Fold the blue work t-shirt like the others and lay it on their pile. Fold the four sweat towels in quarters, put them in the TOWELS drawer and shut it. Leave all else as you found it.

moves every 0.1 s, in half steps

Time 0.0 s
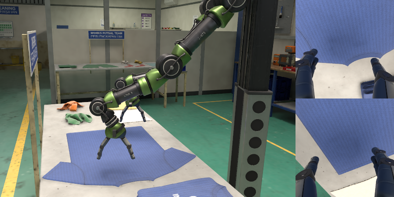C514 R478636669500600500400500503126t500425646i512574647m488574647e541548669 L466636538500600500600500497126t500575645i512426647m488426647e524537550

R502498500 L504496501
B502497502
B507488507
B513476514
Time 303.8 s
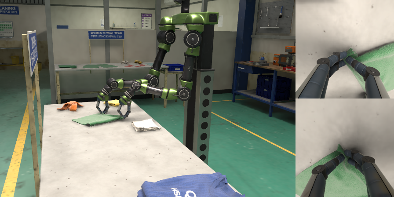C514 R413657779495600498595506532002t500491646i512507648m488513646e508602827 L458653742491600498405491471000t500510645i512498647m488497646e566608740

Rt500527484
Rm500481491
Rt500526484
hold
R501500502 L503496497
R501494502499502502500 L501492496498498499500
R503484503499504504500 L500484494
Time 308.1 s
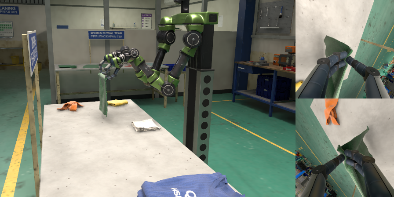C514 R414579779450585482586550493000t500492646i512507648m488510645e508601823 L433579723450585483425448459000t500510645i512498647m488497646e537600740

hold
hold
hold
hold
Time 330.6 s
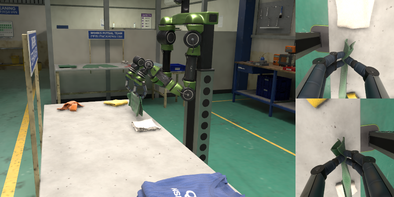C514 R470617797507600502595493531000t500492644i512505646m488507646e540608844 L489617742507600502405508469000t500508643i512492646m488493644e573608739

R527498509504502493500 L527500509504498493500
R530500510504502493500 L530500510504498493500
R532500510502502492500 L532498510502498492500
R536500513503502490500 L536498511503498490500
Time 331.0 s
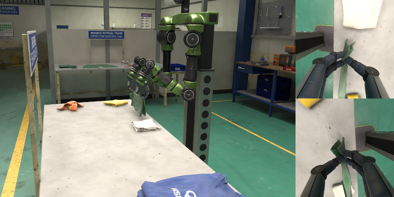C514 R475617798511599504595488530000t500492644i512505646m488507646e541608846 L493617744512599504406512468000t500508643i512492646m488493644e574608739

R540504514503502488500 L540504514503500488500
R544510515505500487500 L544510515506500485500
R536518513506500485500 L536520511506500483500t500479488
R525526508506500483500 L525526507506500483500
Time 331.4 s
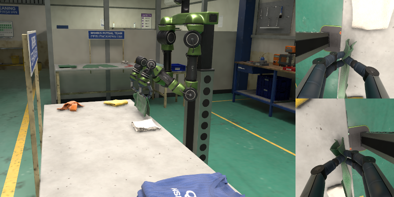C514 R482618801519598506594480529000t500492644i512505646m488507647e544608848 L500619746519598507407521468000t500508643i512492646m488493644e577608739

R502532501506500483500 L502532501506500483500
R483536494506500483500 L483536494505500483500
R468536490506500483500t500524486 L468536490505500483500
R462536486505500483500 L462536486506500485500
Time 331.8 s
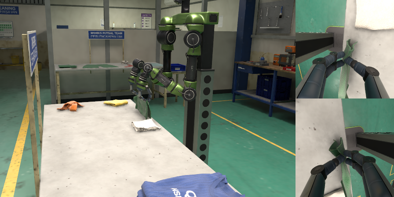C514 R481624800529595510591470528000t500492644i512506646m488507647e541608845 L499625746530595510410531469000t500508643i512492646m488493644e573608739

R460534486504500485500 L462534486506500485500
R462532486504500485500 L464534487506500485500
R464532489506500485500 L464532489506500485500
R464532489506500485500 L462532486504500486500
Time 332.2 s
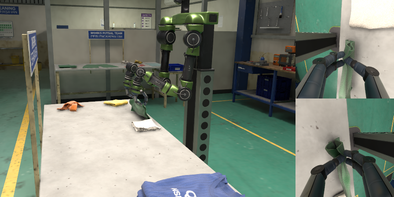C514 R474630798538591513587460527000t500492644i512506646m488507647e533608840 L492631744539591514414541471000t500508643i512492646m488493644e565608739

R462530486505500487500 L462530486504500486500
R462530486505500487500 L462530486504500486500
R462530486505500487500 L462530486505500487500
R464532489505500487500 L464532487505500487500
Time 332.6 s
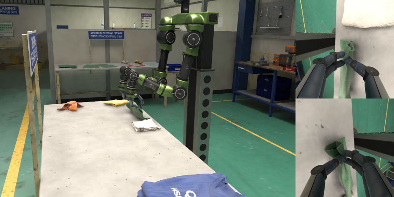C514 R467636796546587516583451525000t500492644i512506646m488507647e525607835 L486636741547587516418549472000t500507643i512492646m488493644e556606739

R464532487504500486500 L464532489505500487500
R464532487504500486500 L464532489505500487500
R464532489504500486500 L464532489505500487500
R464532489505500487500 L464532487504500486500
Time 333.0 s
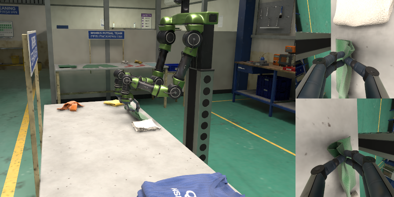C514 R461642793554582518579443524000t500492644i512506646m488507647e517605831 L479642739554582519422557474000t500507643i512492646m488493644e547604738

R464532487505500487500 L464532487504500486500
R464530487505500487500 L464532487504500486500
R464530487503500488500 L464530487505500489500
R464528489503500490500 L466528487504500491500
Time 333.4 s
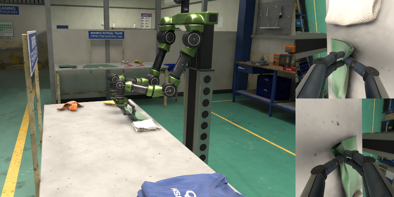C514 R454647791561577521573436522000t500492644i512506646m488507647e508602826 L473647737561576521428564475000t500507643i512492646m488493644e538600736

R466526489502500492500 L468526490504500493500
R470522490502500494500 L470524490502500494500
R473520491501500496500 L473522491502500494500
R475518492503500497500 L475518492501500496500
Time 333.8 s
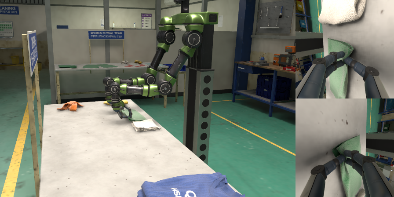C514 R449651789564573522570432521000t500492644i512506646m488507647e501598823 L467652735565573522431568476000t500507643i512492646m488493644e530596735

R479516493503500497500 L479516493501500496500
R481514493501500496500 L481512493
R483510494 L485512494501500496500
R487510495501500498500 L487508495
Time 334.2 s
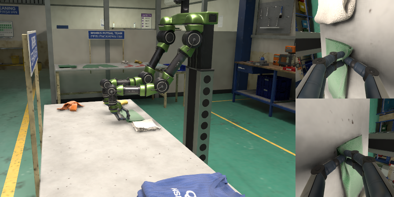C514 R445654788566572523569430521000t500493644i512506646m488507647e496595820 L463655734566571523433570477000t500507643i512492646m488493645e524593734

L493506496
hold
hold
hold
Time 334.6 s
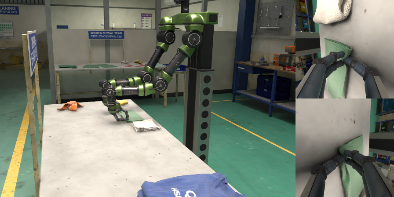C514 R444655788566571523568430520000t500493644i512506646m488507647e495594819 L462656733567571523433571477000t500507643i512492646m488493645e522591734

R504496501t500523487i500482490 L504496501m500515493
Rt500515492i500489494m500487493 L506494502t500487493i500512493m500508496
R506494502t500498499i500504499m500502498 L508492502t500503499i500498498m500496500
R508492502t500487501i500514500m500512499 L508492502t500513502i500489500m500487502
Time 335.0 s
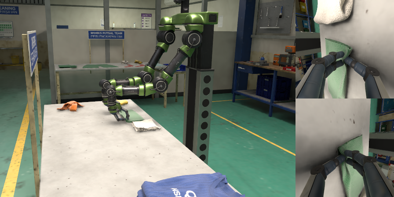C514 R444655788566571523568430520000t500492643i512508646m488509646e495595820 L463655733567571523433571477002t500509643i512490646m488491645e523592734

R510492503t500484502i500515501m500513500 L507492504t500516503i500488501m500486502
R510492503t500485502i500513501m500513500 L507492504t500514503i500488501m500488502
R508492502t500492501i500506501m500506501 L507492504t500506501i500494500m500495500
R508492502i500501500 L508492502i500498500m500499500
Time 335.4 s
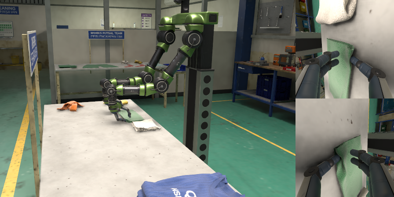C514 R445653788566571523568430520026t500478645i512522647m488522646e496595820 L464654734567571523433571477027t500523645i512478646m488479646e524593734

Rt500496501
Rm500499500 Li500501500
Lt500499500
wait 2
R498498499 L498498499
R492498498t500499501 L493496496
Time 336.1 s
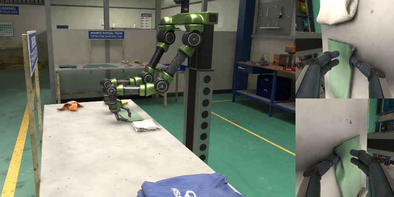C514 R446653788566571523568430520027t500477645i512521647m488521647e497596820 L464653734567571523433571477026t500522645i512479646m488479646e524593734

R488496497 L487494495
R485494494 L485492494
R485492494 L483492494
R483490494 L481490493
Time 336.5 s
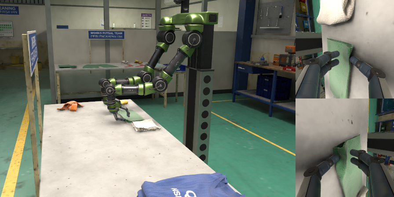C514 R443652787567571523568430520028t500476646i512521647m488521647e494594819 L461652733567571523433571477026t500522645i512479646m488479646e522591733

R481488493t500501500 L481490493
R481488493t500502499 L481486493
R481486493499500502500 L483486494499498502500
R481482493499502504500 L485482494497496503500
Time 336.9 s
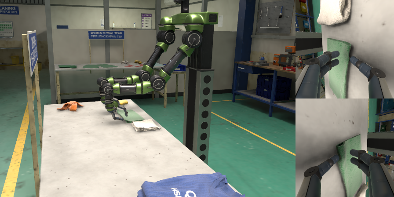C514 R439650786566571523568430520027t500478646i512521647m488521647e491592818 L458651732567571523433571477026t500522645i512479646m488479646e518588733

R483478494497502510500 L487476493492492508500
R485472494496502514500 L492472490487490511500
R489468495495502517500 L498468485484486512500
R491466496495502519500 L499464481482486514500
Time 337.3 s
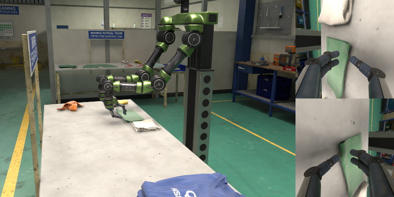C514 R436646785562576521573435521026t500478645i512521647m488521647e491592818 L456647730561576522431565469026t500522645i512479646m488479646e520590733

R491466494495502519500 L502462478482484514500
R489464493495502519500 L503464474482484514500
R489466493495502517500 L506468470482484514500
R488468491495502517500 L510472470482484514500
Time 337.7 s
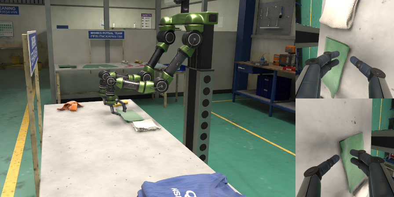C514 R434641784552583518580445522026t500478645i512521647m488521647e494594819 L455641725552583519429555456026t500522645i512479646m488479646e524593733

R486472490495502517500 L514476471482480514500
R485474488495502519500 L516482469482474514500
R481476485495502519500 L522484464481468516500
R480476482495502519500 L525486459481464516500
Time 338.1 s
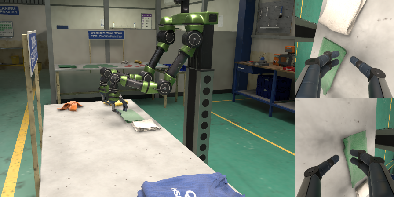C514 R431636781543589515586455522026t500478645i512521647m488521647e496595819 L457637720542589517433543440026t500522645i512479646m488479646e530596733

R477478477493502519500 L532488455481460516500
R475478475493502519500 L536490449481460516500
R474478473493502519500 L541490447481460516500
R473478470495502519500 L543490445481462516500
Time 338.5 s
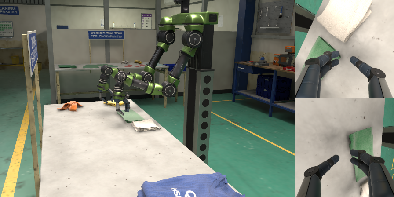C514 R426633777533594511591465522026t500478645i512521647m488521647e496595818 L463636711529595515446529421026t500522645i512479646m488479646e538600732

R471480468494502521500 L545492446481462516500
R470482465493502521500 L545492446481462516500
R470484465493502519500 L547494446479460515500
R470486465493500519500 L547496448480460513500
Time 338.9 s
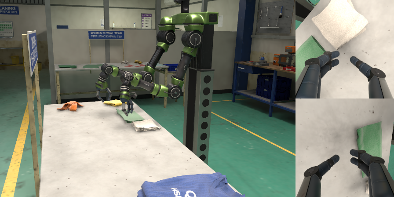C514 R420630771522597507595477522026t500478645i512521647m488521647e495594816 L470635701516598510463515408026t500522645i512479646m488479646e547604732

R472490466493502519500 L546498452482460512500
R472492466495502519500 L545498456484462512500
R470494463495502519500 L544500458489464510500
R471494461493504519500 L545502460492466506500
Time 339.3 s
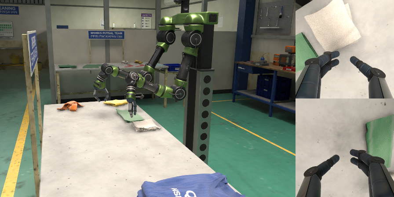C514 R414629765511599504597488522026t500478645i512521647m488521647e495593814 L477635693507600504485505401026t500522645i512479646m488479646e554606733

R471494459494504517500 L545504460495466505500
R471494459494504517500 L549506463497468503500
R471494459494504517500 L546508466497468503500
R473496460494502515500 L545508470497470503500
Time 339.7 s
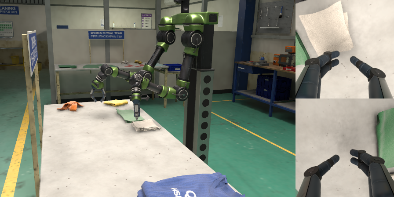C514 R409628757501600500598499520026t500478645i512521647m488521647e494591811 L485636686504600503505502400026t500522645i512479646m488479646e558606732

R475496462494502515500 L544510474497472503500
R476496465495502513500 L541508476497476503500
R479496468495504513500 L539508479497478503500
R481496470495502511500 L534508482498480501500
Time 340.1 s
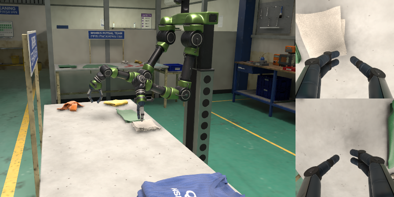C514 R404628751493600497598507518026t500478645i512521647m488521647e493589808 L492637681501600502520501402026t500522645i512479646m488479646e562607733

R484498473497502510500 L531508485498482501500
R486498476498502508500 L528508487498484501500
R487498480498502508500 L525506490498486501500
R490498483 L521506491499488502500
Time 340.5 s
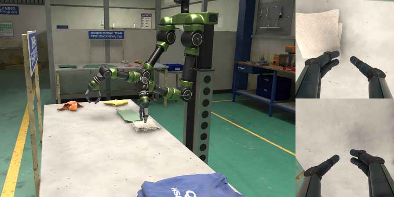C514 R401627746488599496598512517026t500478645i512521647m488521647e492587805 L497639679500600500530500405026t500522645i512479646m488479646e565608734

R494498490497500505500 L514502495
L507500498500496500500
hold
R501498502500500500500
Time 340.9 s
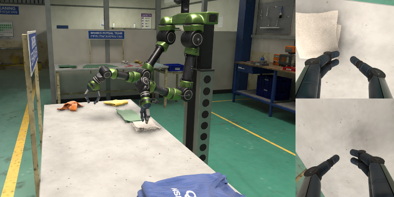C514 R400627745486599495598514517026t500478645i512521647m488521647e491587805 L498640678500600501533501406026t500522645i512479646m488479646e566608734

hold
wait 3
R501498504 L501498504
hold
hold
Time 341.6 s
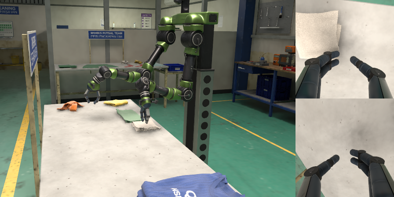C514 R400627745487599495598514517026t500478645i512521647m488521647e491587805 L498640678500600500533500406026t500522645i512479646m488479646e566608734

R501498502
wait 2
B500498500
B500491500
B500480500
